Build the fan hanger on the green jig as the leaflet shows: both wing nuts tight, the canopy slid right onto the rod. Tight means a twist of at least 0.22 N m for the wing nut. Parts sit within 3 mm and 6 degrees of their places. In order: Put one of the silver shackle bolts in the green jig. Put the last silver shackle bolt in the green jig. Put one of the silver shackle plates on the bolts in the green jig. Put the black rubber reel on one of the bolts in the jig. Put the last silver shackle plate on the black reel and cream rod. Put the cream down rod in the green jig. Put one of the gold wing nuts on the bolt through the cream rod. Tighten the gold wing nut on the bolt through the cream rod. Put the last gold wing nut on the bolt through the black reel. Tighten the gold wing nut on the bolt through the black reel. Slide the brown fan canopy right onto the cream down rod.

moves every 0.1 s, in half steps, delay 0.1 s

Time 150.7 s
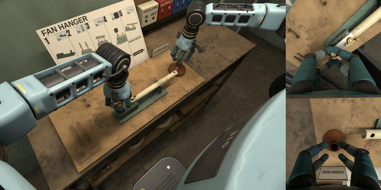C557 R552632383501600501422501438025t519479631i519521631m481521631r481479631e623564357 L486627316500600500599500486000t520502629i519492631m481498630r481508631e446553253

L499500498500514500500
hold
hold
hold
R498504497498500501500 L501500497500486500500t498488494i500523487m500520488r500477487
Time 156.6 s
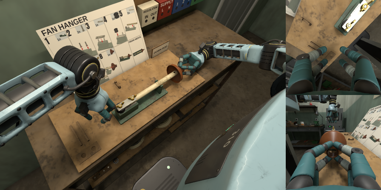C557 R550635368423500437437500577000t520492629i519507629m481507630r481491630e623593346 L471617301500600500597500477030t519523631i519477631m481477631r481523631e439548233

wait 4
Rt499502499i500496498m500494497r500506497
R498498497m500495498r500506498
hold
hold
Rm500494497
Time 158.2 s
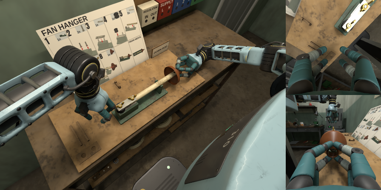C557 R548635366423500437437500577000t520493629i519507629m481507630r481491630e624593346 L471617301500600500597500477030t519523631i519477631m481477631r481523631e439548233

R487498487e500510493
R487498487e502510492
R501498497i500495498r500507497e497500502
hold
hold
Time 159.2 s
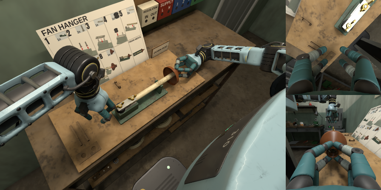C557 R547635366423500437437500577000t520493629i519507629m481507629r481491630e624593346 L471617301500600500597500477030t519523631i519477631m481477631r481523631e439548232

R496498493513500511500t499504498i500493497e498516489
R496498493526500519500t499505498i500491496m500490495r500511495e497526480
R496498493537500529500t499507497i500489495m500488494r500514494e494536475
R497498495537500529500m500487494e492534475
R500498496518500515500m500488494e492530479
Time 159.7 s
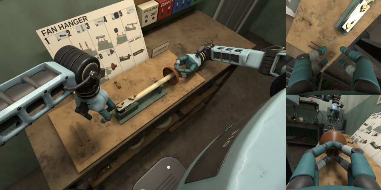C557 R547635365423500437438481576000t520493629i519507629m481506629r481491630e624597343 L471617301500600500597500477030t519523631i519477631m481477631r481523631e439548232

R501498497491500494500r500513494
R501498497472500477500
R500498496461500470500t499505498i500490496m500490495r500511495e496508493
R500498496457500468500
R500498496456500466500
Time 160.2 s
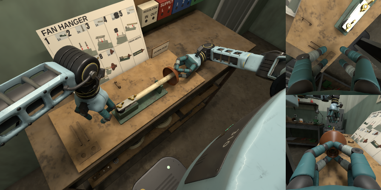C557 R547635365423500437437498577000t520493629i519507629m481506629r481491630e623600341 L471617301500600500597500477030t519523631i519477631m481477631r481523631e439548232

R501498497456500466500t499504498i500492496r500510495
R501498497460500468500m500491496r500510496
R501498497482500485500i500493497m500492496r500509496
R501498497509500506500t499504499
R499498498530502522500
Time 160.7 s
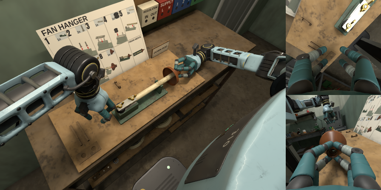C557 R547635365423500437438522575000t520493629i519507629m481507629r481491630e623599341 L471617301500600500597500477030t519523631i519477631m481477631r481523631e439548233

R500498496537502529500
R500498496531500523500
R500498496t498502499i500495498m500494497r500507497
Rt498501499i500496498m500495498r500505498
Ri500497498m500496498
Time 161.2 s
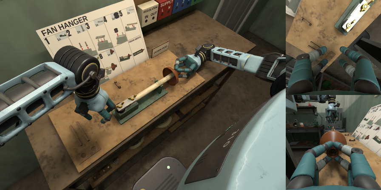C557 R547635365422500437437501578000t520493630i519507629m481507630r481491630e623600340 L471617301500600500597500477030t519523631i519477631m481477631r481523631e439548233

Rt499501500i500498499r500504499
Rt499502499i500496498m500494497r500506497
Rt499504498i500493497m500492496r500509496
Rt499503499i500494498m500493497r500508497
R503498501t499503499r500508497
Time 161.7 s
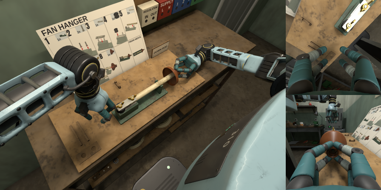C557 R547635365423500437437500577000t520493629i519507629m481507629r481491630e623600340 L471617301500600500597500477030t519523631i519477631m481477631r481523631e439548233

R506498501i500493497m500492496r500509496
R506498501
Ri500495498m500493497r500507497
Rt499502499m500494498
hold
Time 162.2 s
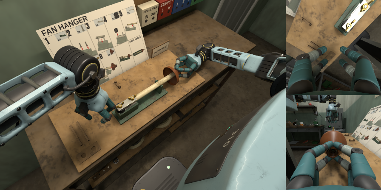C557 R547635366423500437437500577000t520493629i519507629m481507629r481491630e623600340 L471617301500600500597500477030t519523631i519477631m481477631r481523631e439548233

Ri500496498r500506497
Rm500495497
Rm500495498r500506498
R497498495
R492498491m500494497r500507497
R488498488
R487498487
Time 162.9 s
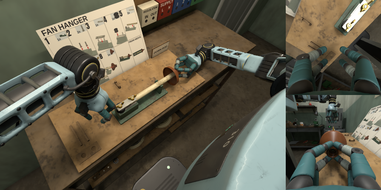C557 R547635365423500437437500577000t520493629i519507629m481507630r481491630e623600340 L471617301500600500597500477030t519523631i519477631m481477631r481523631e439548233

R487498487
R487498487
R488498488i500495498
R488498488
R487498487m500493497
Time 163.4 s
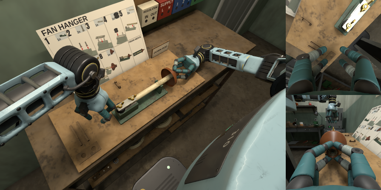C557 R544635363423500437437500577000t520493629i519507629m481507629r481491630e623601339 L471617301500600500597500477030t519523631i519477631m481477631r481523631e439548233

R487498487500502500500
R487498487
R487498487
R488498488
R488498488
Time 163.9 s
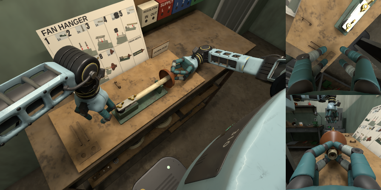C557 R542635361422500437437500578000t520493629i519507629m481507629r481491630e624602339 L471617301500600500597500477030t519523631i519477631m481477631r481523631e439548233

R487498487
R487498487
R488498488
hold
hold
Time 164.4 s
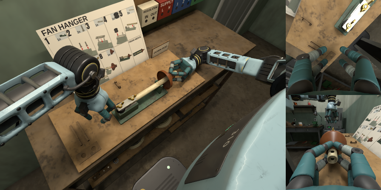C557 R540635359422500437437500578000t520493629i519507629m481507629r481491630e624602338 L471617301500600500597500477030t519523631i519477631m481477631r481523631e439548233

hold
hold
R499498494
R496498493
hold
Rm500494497
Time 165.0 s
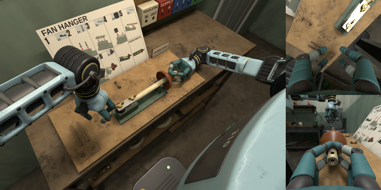C557 R539635359422500437437500578000t520493629i519507629m481507629r481491630e624602338 L471617301500600500597500477030t519523631i519477631m481477631r481523631e439548233

Rt499497500i500501499m500500499r500501498
Rt499488501i500512501m500511501r500490500
Rt499481502i500519502m500519502r500483501
R502498499t499481502i500520502m500519502r500483502
R509498504t499489501i500512501m500512501r500487501
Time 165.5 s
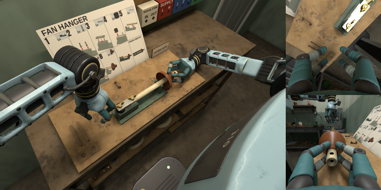C557 R539635359422500437437500578023t519479631i519519630m481519631r481481630e624602338 L471617301500600500597500477030t519523631i519477631m481477631r481523631e439548233

R520498514t499496500r500494500
R540494527r500498500
R556486541t500501500e503480520
R564466547r500501500
R564440547
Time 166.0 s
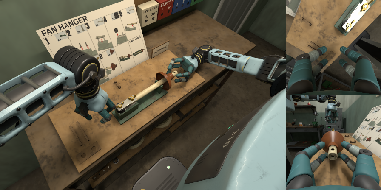C557 R545634364422500438438500578038t518473631i519527631m481527631r481472631e624600340 L471617301500600500597500477030t519523631i519477631m481477631r481523631e439548233

R558422542
R552414536e528468507
R540426527e521478504
R530442519
hold
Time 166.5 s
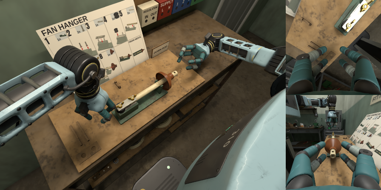C557 R555621372422501438438500578037t518473631i519527631m481527631r481473631e630593342 L471617301500600500597500477030t519523631i519477631m481477631r481523631e439548233

R508480502
hold
hold
R501498497
hold
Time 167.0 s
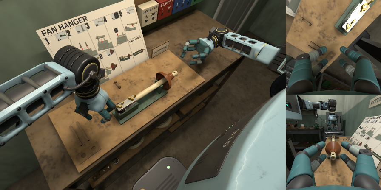C557 R556618373422500437437500578037t518473631i519527631m481527631r481473631e631593342 L471617301500600500597500477030t519523631i519477631m481477631r481523631e439548233

hold
R493506493
R483514484
R466530471
R453544461
R443552453
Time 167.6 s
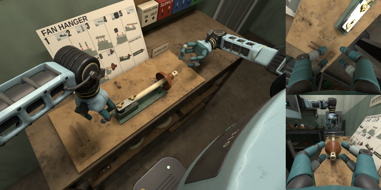C557 R552622370422500437437500578037t518473631i519527631m481527631r481473631e629595341 L471617301500600500597500477030t519523631i519477631m481477631r481523631e439548233

R440552452
R443542453
R451532458
R459520464
R466512471
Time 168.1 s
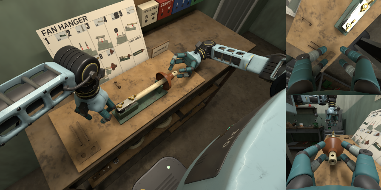C557 R542630362422500437437500578037t518473631i519527631m481527631r481473631e626601338 L471617301500600500597500477030t519523631i519477631m481477631r481523631e439548233

R479506480
hold
hold
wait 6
R498500497
R497500495t500505500i500495500m500495500r500504500
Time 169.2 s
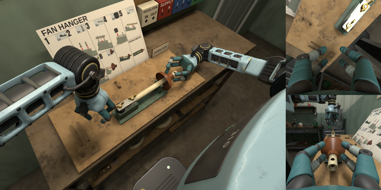C557 R539631359422500437437500578037t518473631i519527631m481527631r481473631e626602337 L471617301500600500597500477030t519523631i519477631m481477631r481523631e439548232

hold
Rt500505500m500495500r500504500
Rt500504500i500495500m500496500r500504500
Rt500501500i500499500m500499500r500501500
Rt500503499i500495499m500494499r500505499
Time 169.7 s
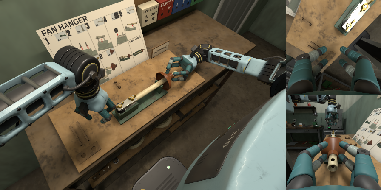C557 R539631359422500437437500578025t518480631i519521631m481521631r481477631e625602337 L471617301500600500597500477030t519523631i519477631m481477631r481523631e439548233

Rt500506498i500491497m500490497r500510497
Rt500508497i500489496m500487495r500513496
Rt500505498i500492497
Rt500496502i500505503m500500501r500503501
Rm500501501
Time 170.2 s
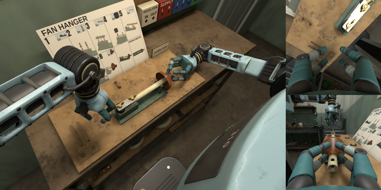C557 R539631359422500437437500578010t518486629i519512628m481519631r481478631e625602337 L471617301500600500597500477030t519523631i519477631m481477631r481523631e439548233

Rr500504501
Ri500504501r500505500
Rt500499500r500505499
Rr500505499
Rm500497499r500506498
hold
Rt500501500i500498500m500496499r500506498
Rt500504499i500493498m500492498r500509497
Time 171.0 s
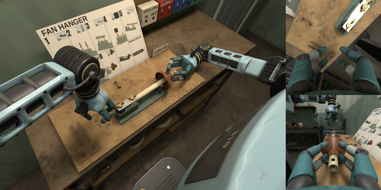C557 R539631359422500437437500578022t518481631i519520631m481521632r481479632e625602337 L471617301500600500597500477030t519523631i519477631m481477631r481523631e439548233

Rt500507497i500489496m500487495r500514495
Rt500508497i500487495m500484494r500516494
Ri500491497m500485495
hold
Rt500494503i500510504m500497500r500503500
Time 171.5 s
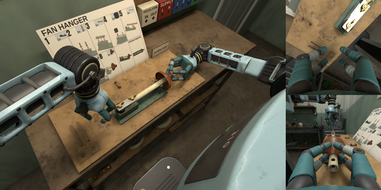C557 R539631359422500437437500578001t518489628i519506627m481520631r481480631e625602337 L471617301500600500597500477030t519523631i519477631m481477631r481523631e439548233

R502500499m500496500r500504499
R503500501r500505499
R506500501m500494499r500506499
R506498501m500493499r500507499
Rm500492498r500508498
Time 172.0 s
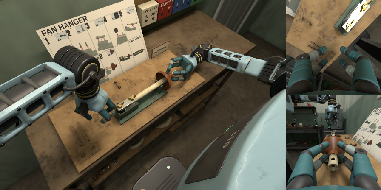C557 R540631359422500437437500578017t518483631i519517631m481521632r481479632e625602337 L471617301500600500597500477030t519523631i519477631m481477631r481523631e439548233

Rm500492498r500509498
Rm500491497
Rr500510497
Rm500490497r500511497
Rm500490497r500512496
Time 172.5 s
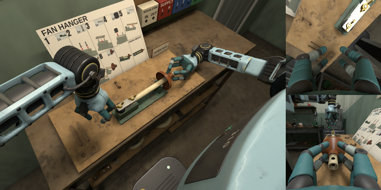C557 R540631360422500437437500578018t518483631i519517631m481520632r481479632e625602337 L471617301500600500597500477030t519523631i519477631m481477631r481523631e439548233

Rm500489497
Rr500513496
Rm500488496r500514495
Rm500487496
Rr500515495
Rm500486495
Rr500516495
R502500499m500485495r500516494
R503500501m500484494r500517494
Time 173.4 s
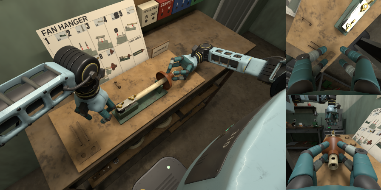C557 R540631360422500437437500578018t518483631i519517631m481520632r481480632e625602337 L471617301500600500597500477030t519523631i519477631m481477631r481523631e439548233

hold
Rt500494500i500506500m500490495r500512495
R502498499t500490500i500510500m500495495r500507495
Rm500496496r500506495
Rm500497497r500504496
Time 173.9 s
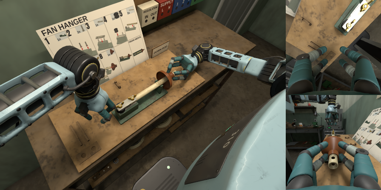C557 R540631360422500437437500578031t518476631i519523631m481521630r481479631e625602337 L471617301500600500597500477030t519523631i519477631m481477631r481523631e439548233

Rm500498498r500503497
Rm500499499r500502498
Rm500500499r500502500
Rm500501500r500501500
Rm500502501r500500501
Rr500499501
Rm500504502r500498501
